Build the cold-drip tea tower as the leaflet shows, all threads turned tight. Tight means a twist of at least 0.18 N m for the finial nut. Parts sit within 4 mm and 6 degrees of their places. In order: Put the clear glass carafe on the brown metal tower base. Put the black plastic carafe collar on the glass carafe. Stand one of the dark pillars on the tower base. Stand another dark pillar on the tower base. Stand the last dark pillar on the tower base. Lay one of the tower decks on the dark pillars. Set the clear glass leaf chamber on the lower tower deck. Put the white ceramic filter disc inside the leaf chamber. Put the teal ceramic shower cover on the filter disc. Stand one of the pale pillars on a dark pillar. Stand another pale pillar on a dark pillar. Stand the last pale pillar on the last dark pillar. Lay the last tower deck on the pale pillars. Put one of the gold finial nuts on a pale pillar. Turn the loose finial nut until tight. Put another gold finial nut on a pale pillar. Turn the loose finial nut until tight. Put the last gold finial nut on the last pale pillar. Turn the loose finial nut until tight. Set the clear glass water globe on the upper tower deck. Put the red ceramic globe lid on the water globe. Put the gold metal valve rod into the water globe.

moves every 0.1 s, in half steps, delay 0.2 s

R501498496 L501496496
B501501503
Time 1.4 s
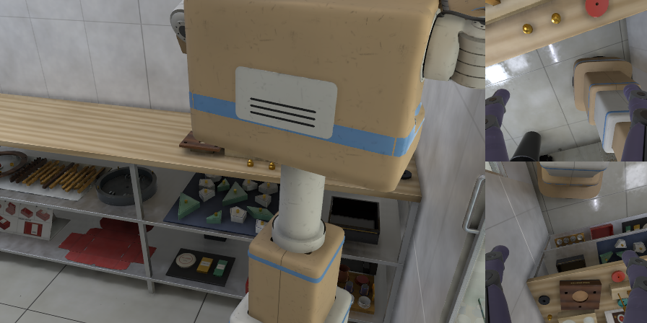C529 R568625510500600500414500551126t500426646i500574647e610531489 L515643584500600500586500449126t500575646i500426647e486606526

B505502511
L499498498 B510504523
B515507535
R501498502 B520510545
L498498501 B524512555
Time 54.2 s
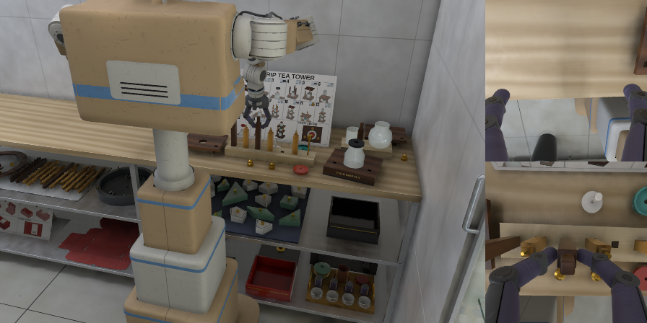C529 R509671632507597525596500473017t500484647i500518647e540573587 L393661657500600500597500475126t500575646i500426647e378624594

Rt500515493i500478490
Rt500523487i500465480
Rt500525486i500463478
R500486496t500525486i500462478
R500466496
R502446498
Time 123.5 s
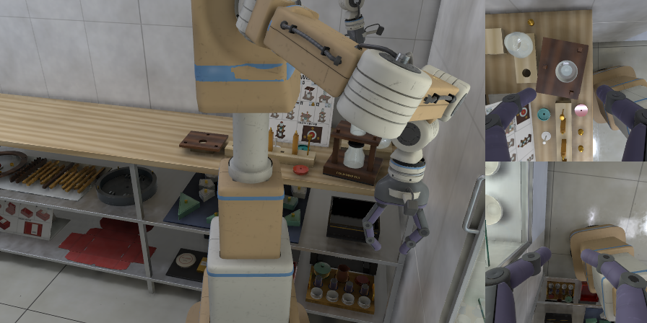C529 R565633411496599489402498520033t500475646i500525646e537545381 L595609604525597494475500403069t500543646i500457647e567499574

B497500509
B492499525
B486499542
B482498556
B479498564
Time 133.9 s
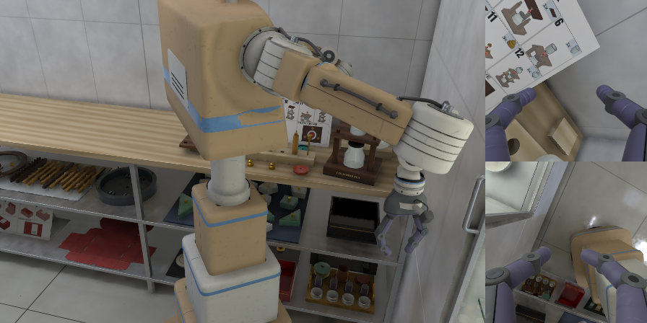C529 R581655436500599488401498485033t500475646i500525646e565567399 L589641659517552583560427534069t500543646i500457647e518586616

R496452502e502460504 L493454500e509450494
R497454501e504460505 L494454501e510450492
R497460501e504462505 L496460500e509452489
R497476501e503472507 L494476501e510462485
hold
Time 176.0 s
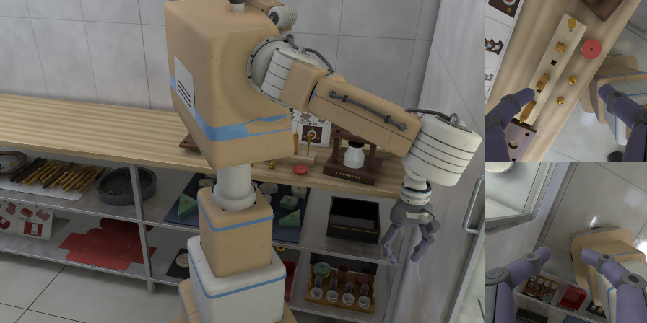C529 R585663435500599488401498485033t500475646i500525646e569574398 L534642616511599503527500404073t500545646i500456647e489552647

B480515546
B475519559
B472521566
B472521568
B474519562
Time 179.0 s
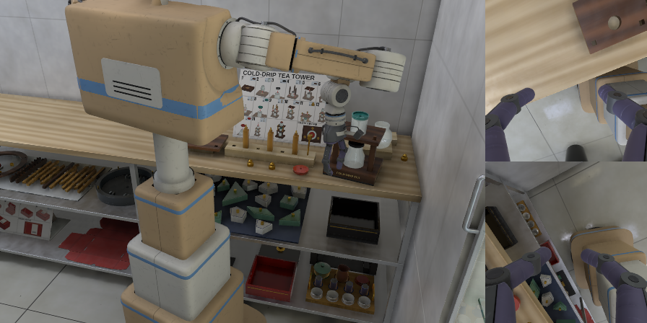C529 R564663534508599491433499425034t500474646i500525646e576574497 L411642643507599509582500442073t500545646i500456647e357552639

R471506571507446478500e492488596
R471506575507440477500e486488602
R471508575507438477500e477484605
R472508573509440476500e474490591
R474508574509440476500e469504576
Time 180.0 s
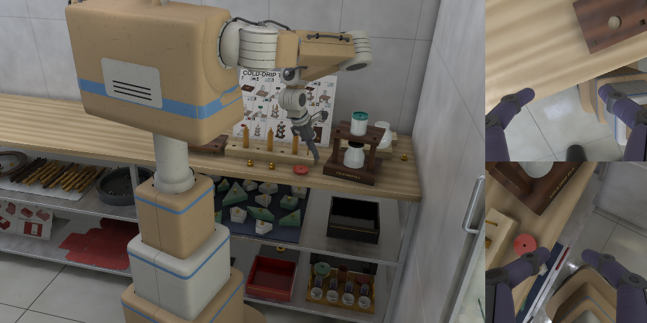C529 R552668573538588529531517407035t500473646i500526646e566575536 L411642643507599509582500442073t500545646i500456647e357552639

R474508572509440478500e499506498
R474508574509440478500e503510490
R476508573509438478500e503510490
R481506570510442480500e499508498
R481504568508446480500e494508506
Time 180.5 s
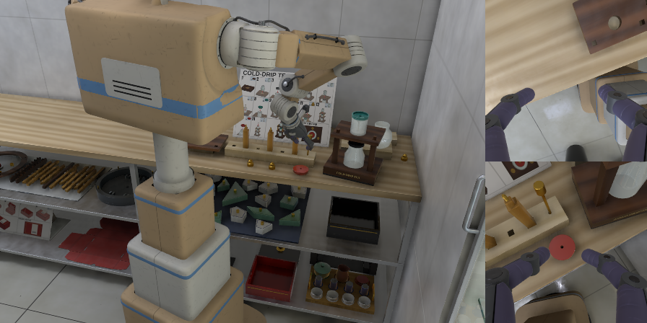C529 R546671594533578553578510438035t500473646i500526646e565578537 L411642643507599509582500442073t500545646i500456647e357552639

R484500554508456485500e491504511
R489500535508470491500
R495498516505484496500
hold
hold
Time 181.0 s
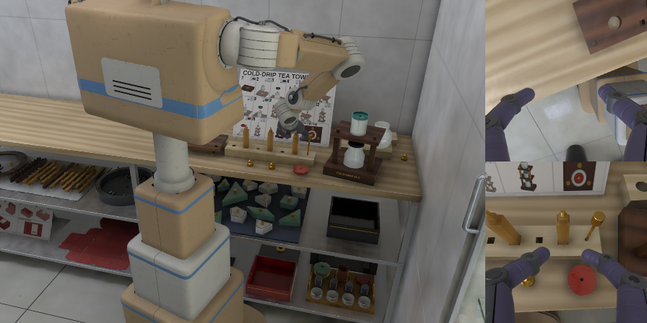C529 R542672608520571568596500471035t500473646i500526646e563579539 L411643643507599509582500442073t500545646i500456647e357552639

hold
R506516517t500503499i500496499
R512534534t500511497i500484495
R513544544501500502500t500505499i500493499
R513544544t500513496i500482494
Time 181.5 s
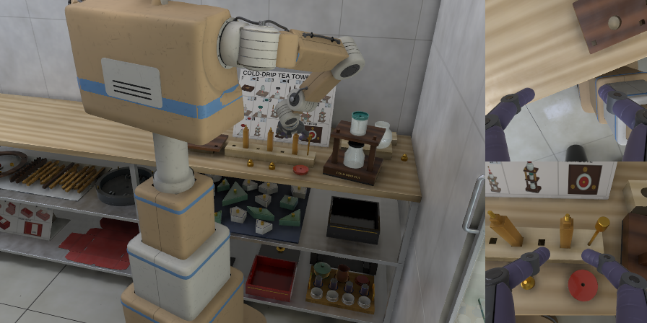C529 R542675611519570568596500473032t500475645i500524646e561582541 L411642643507599509582500442073t500545646i500456647e357552639

R510536537t500495502i500508503
R509526527
R504514513500500500500i500513504
R501504504
hold
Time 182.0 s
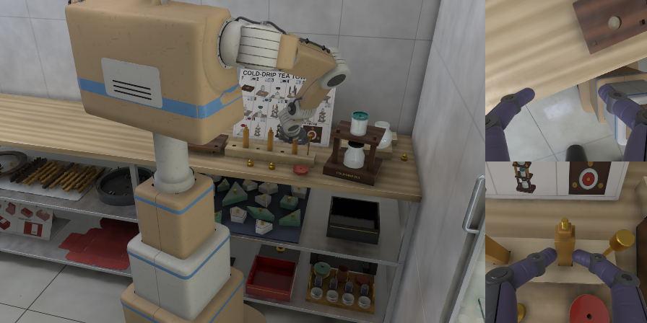C529 R545685621519570568596501473026t500477646i500520646e554589545 L411642643507599509582500442073t500545646i500456647e357552639

hold
Ri500500501
Ri500499500
Ri500499500
hold
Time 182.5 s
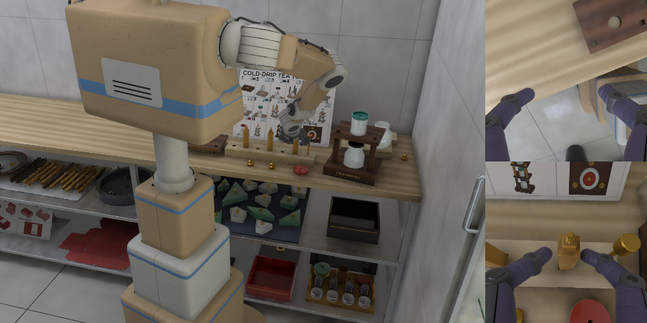C529 R545685621519571568596501473032t500476646i500524647e554589545 L411642643507599509582500442073t500545646i500456647e357552639

hold
hold
hold
hold
Rt500505500i500495500
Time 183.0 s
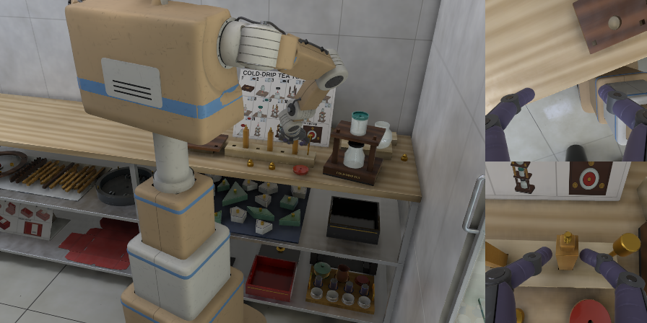C529 R545685621519571568596501473031t500476646i500523647e554589545 L411643643507599509582500442073t500545646i500456647e357552639

hold
Rt500505500i500495500
Rt500505500i500495500
Rt500505500i500495500
Rt500505500i500495500
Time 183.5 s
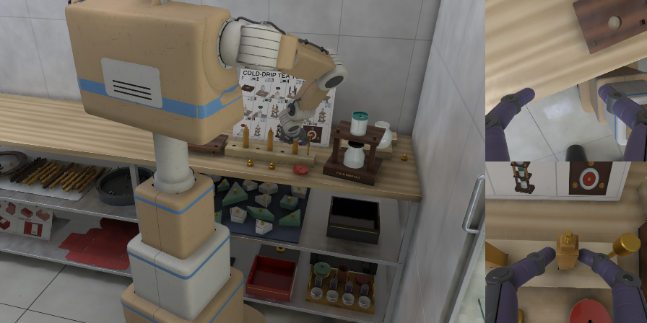C529 R545685621519571568596501473021t500481646i500519647e554589545 L411643643507599509582500442073t500545646i500456647e357552639

Rt500503499i500494498
Rt500513494i500479490
Rt500522488i500466481
Rt500526486i500463478
R501488497
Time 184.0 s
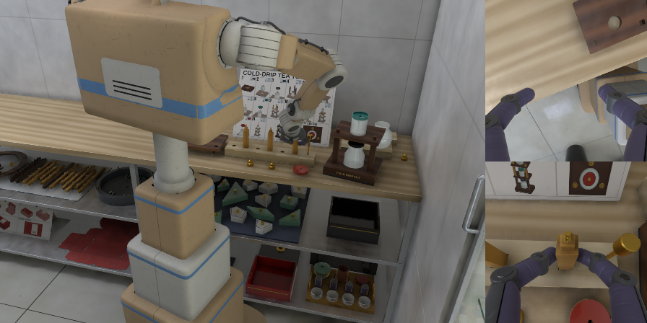C529 R545685621519571568596501473014t500484646i500515646e554589545 L411643643507599509582500442073t500545646i500456647e357552639

R501466497i500463478
R501448497
R501440496
R499438498
R499438498
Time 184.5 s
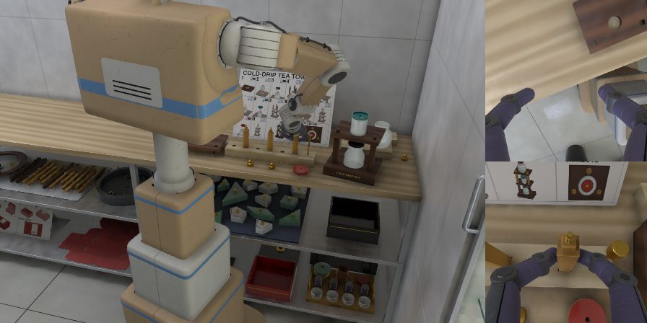C529 R545678621519571568596501473013t500486645i500515646e558583544 L411642643507599509582500442073t500545646i500456647e357552639

R499432498500502500500
R501416497
R504402499500504500500
R506392500500506500500
R518394502498506501500
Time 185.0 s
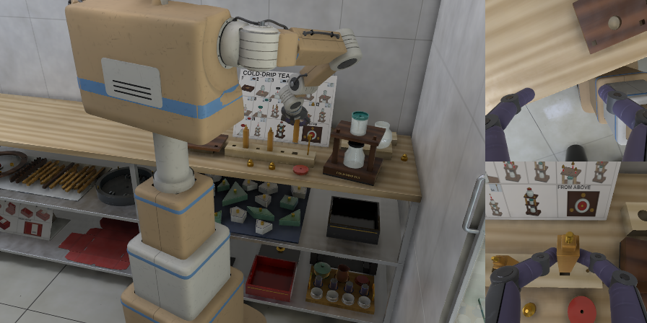C529 R545660621520570568596501472013t500486645i500515646e563569541 L411643643507599509582500442073t500545646i500456647e357552639

R543402509498506501500
R566424515500506500500
R589452520500506500500
R604478522500506500500
R611490522500506500500
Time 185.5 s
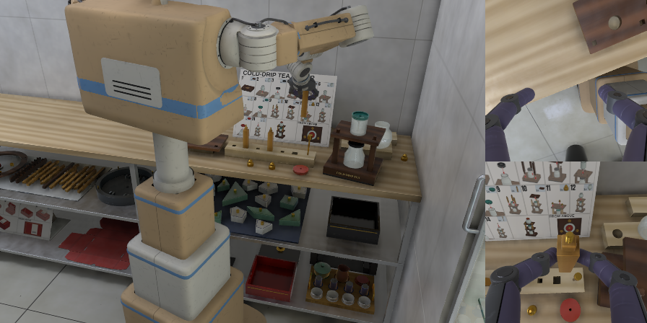C529 R556636624523571567594501467013t500486645i500515646e567556536 L411643643507599509582500442073t500545646i500456647e357552639

R611496511499506498500
R609496497
R609496478502504499500
R602496459502506499500e514502472
R595500449500506500500e513502470
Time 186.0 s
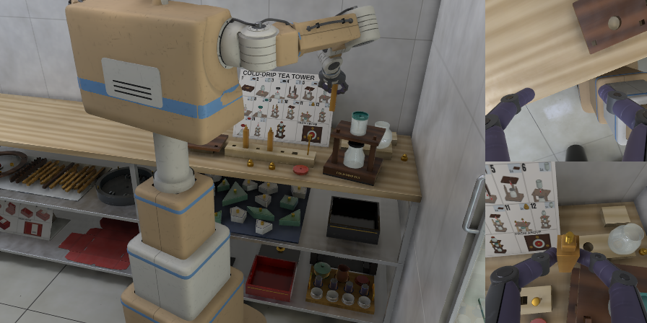C529 R585635627526571565593500463013t500486645i500515646e570558530 L411643643507599509582500442073t500545646i500456647e357552639

R581504452500504500500
R557516462500504500500
R530528477
R511528490
R499514496
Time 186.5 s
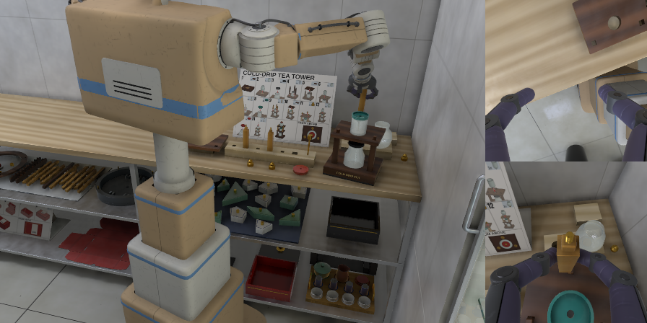C529 R605638617528571564591501459013t500486645i500515646e573560524 L411642643507599509582500442073t500545646i500456647e357552639

hold
hold
hold
R499496498
hold
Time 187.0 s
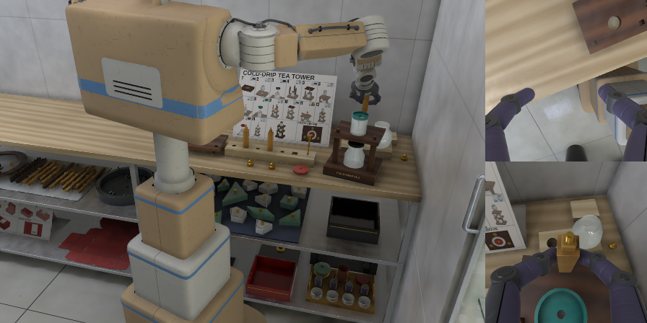C529 R606641616529571564591501459013t500486645i500515646e573561524 L411642643507599509582500442073t500545646i500456647e357552639

R498500501499502498500
R496504501501504496500
R496506501501504497500
R497508499
R499508496
R499508496
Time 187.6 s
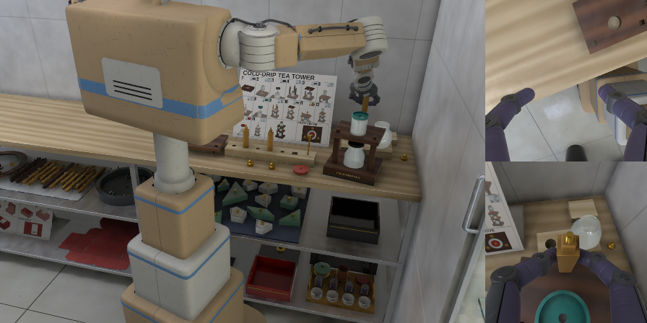C529 R606643617531570564590500457013t500486645i500515646e572563525 L411642643507599509582500442073t500545646i500456647e357552639

R499508496
R497508499
R497510499
R499510498
R499506496
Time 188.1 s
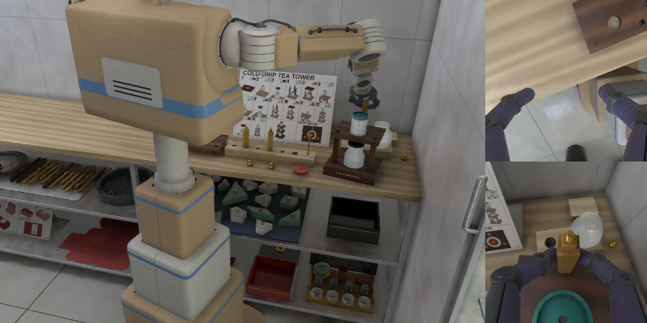C529 R606646617531570564590500457013t500486645i500515646e572565526 L411642643507599509582500442073t500545646i500456647e357552639

hold
R499496498
hold
hold
hold
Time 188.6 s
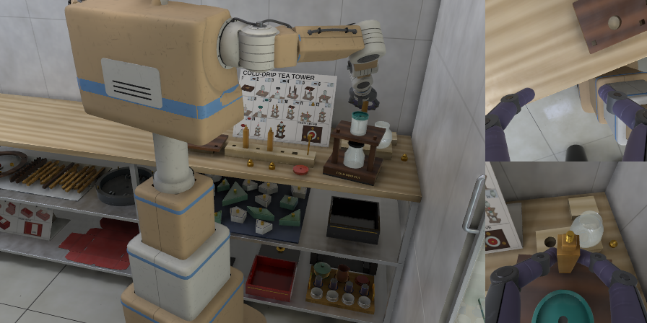C529 R606646617531570564590500457013t500486645i500515646e572565526 L411642643507599509582500442073t500545646i500456647e357552639

hold
hold
Rt500515494i500476489
Rt500503499i500495499
Rt500498500i500502500
Rt500497500i500504500
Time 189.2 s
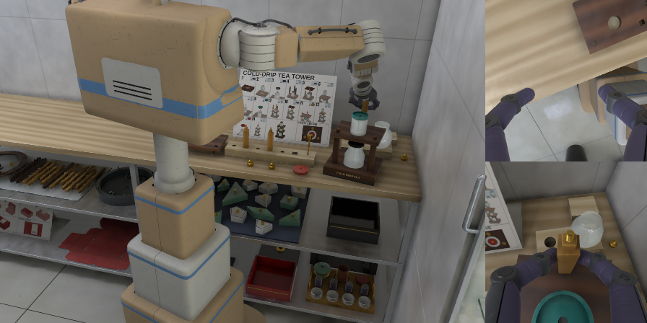C529 R606646617531570564590500457014t500485645i500516646e572565526 L411642643507599509582500442073t500545646i500456647e357552639

Rt500492500i500508500
Rt500490500i500510500
Ri500507500
Rt500496500
R497496497
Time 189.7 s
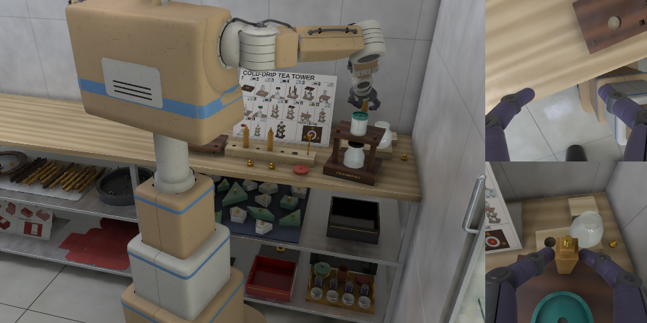C529 R606646617531570564590500457032t500476646i500524647e572565526 L411642643507599509582500442073t500545646i500456647e357552639

hold
hold
hold
hold
hold
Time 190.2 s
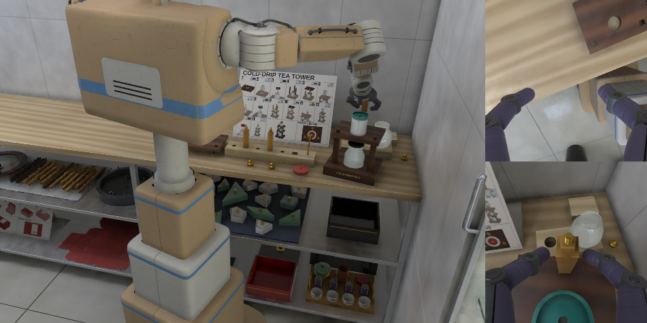C529 R606646617531570564590500457036t500473646i500526647e572565526 L411642643507599509582500442073t500545646i500456647e357552639

R496490493
R489474479
R481460462
R472452455
R461454460
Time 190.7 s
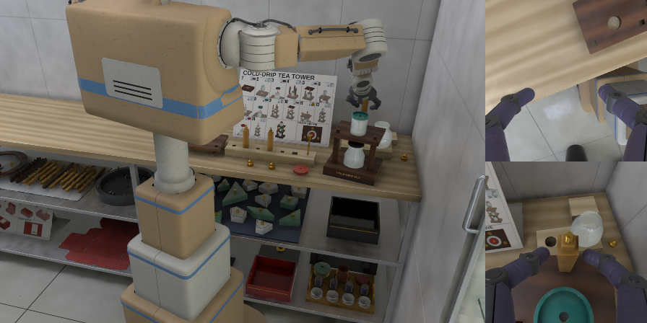C529 R605643614531570564590499457036t500473646i500526647e574561521 L411642643507599509582500442073t500545646i500456647e357552639

R442468478500498500500
R420486495498496501500
R401494506498494501500
R387496509500494500500
R382498508500494500500
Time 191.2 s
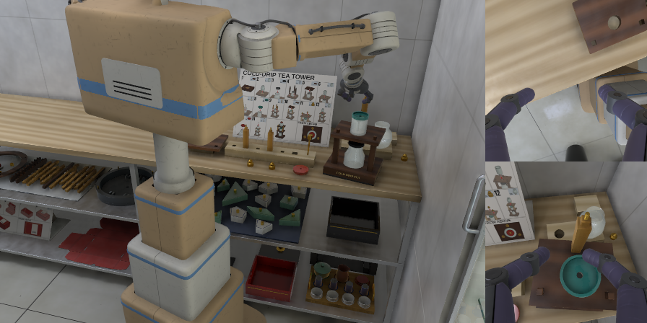C529 R590636608530571564591499458036t500473646i500526647e575556515 L411642643507599509582500442073t500545646i500456647e357552639

R386500507500494500500e484492552
R385502509500494500500
R387508509498494501500
R385520509499492503500
R395534508501492502500
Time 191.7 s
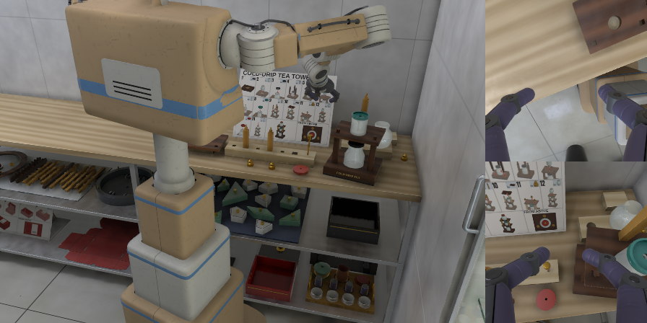C529 R560636611527570566593499463036t500473646i500526647e570555529 L411642643507599509582500442073t500545646i500456647e357552639

R401548506500494500500
R405560507500494500500
R413574506500494500500
R427578504500494500500
R431582502501494502500
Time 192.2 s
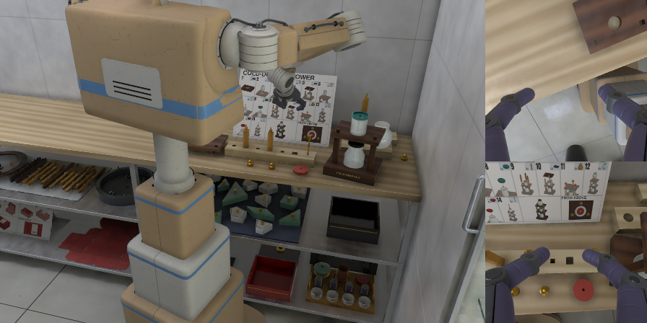C529 R534649614522571567595499469036t500473646i500526647e560567547 L411643643507599509582500442073t500545646i500456647e357552639

R443570500501494502500
R456554500
R472532499
R489512498500498500500
hold
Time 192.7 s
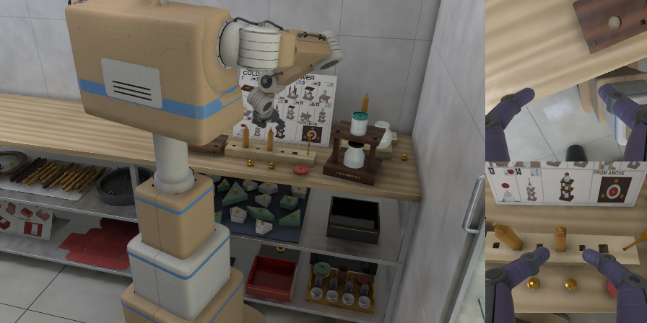C529 R518667615519571568596500473036t500473646i500526647e550580554 L411643643507599509582500442073t500545646i500456647e357552639

hold
hold
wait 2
R503498495
hold
hold
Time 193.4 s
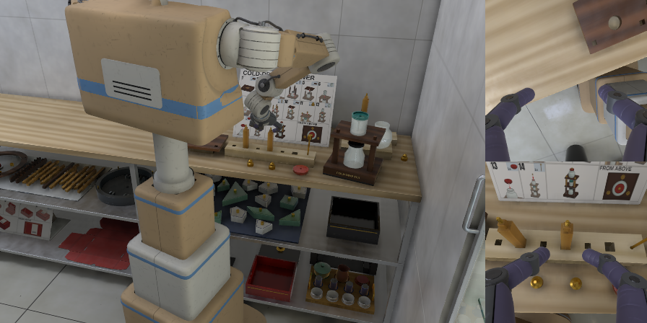C529 R517668615519571568596500473036t500473646i500526647e549580554 L411643643507599509582500442073t500545646i500456647e357552639

hold
R506514517t500501500i500497499
R513532538502500499500t500510497i500484495e482526504
R514542548t500504499i500493498
R514540546t500513496i500481494
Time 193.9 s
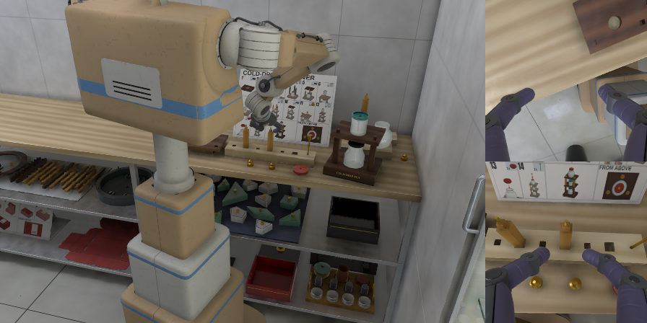C529 R518670617519571568596500473035t500474646i500525646e548582555 L411642643507599509582500442073t500545646i500456647e357552639

R510534537t500497502i500507503
R509528527t500496502
R505514515
hold
hold
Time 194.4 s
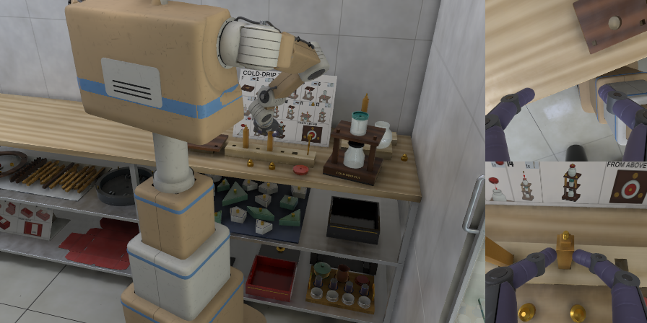C529 R521680628519571568596500473026t500478645i500520646e542588557 L411643643507599509582500442073t500545646i500456647e357552639

hold
hold
R501498496500502500500t500504500i500495500
hold
Rt500504500i500495500
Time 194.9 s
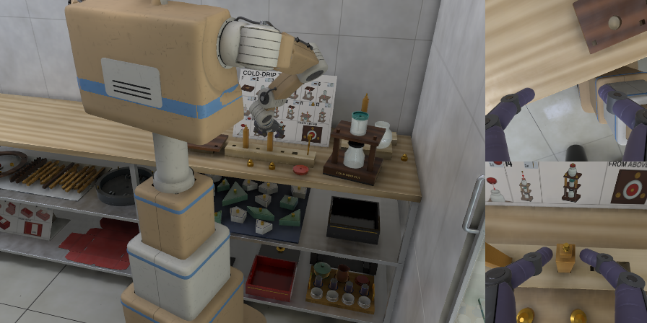C529 R521680628519570568596500473030t500476646i500523647e542588557 L411643643507599509582500442073t500545646i500456647e357552639

Rt500504500i500495500
Rt500504500i500495500
Rt500504500i500495500
Rt500501500i500499500
Rt500509496i500485493
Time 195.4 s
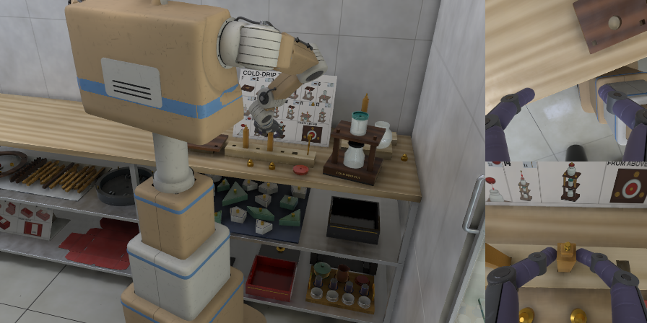C529 R521680628520571568596500472018t500482646i500517647e542588557 L411643643507599509582500442073t500545646i500456647e357552639

Rt500519491i500471485
Rt500526487i500463478
R501484497
R501464497t500525487
R501446497
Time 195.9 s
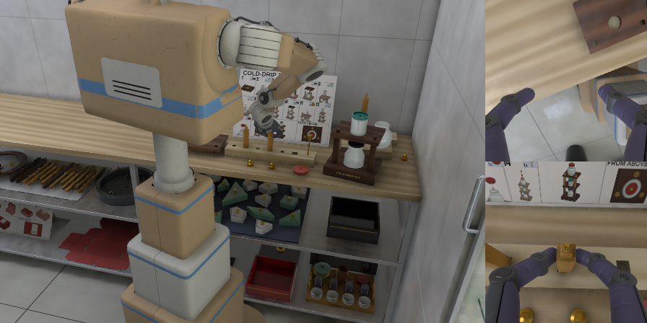C529 R521680628520571568596500473013t500484645i500514646e542587557 L411643643507599509582500442073t500545646i500456647e357552639

R501438497
R507438496
R518446490
R540450480500504500500
R566450469500506500500
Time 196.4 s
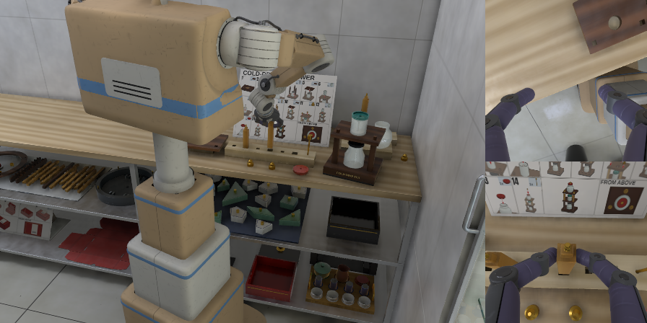C529 R522667628520571568596500473013t500485645i500515646e548578555 L411643643507599509582500442073t500545646i500456647e357552639

R584446461500508500500
R590446459500508500500
R591446458500508500500
R590446459500506500500e555466424
R588444460500506500500e551478415
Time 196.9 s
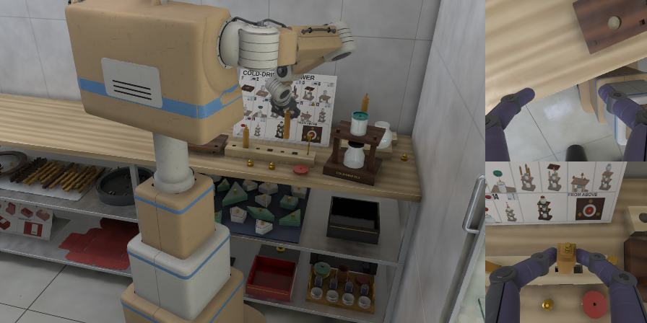C529 R541654619523571567594500467013t500485645i500515646e563566542 L411642643507599509582500442073t500545646i500456647e357552639

R591442458500508500500e546474417
R593444456500508500500e535466423
R591444458502508499500
R586450460500508500500
R580454462500508500500
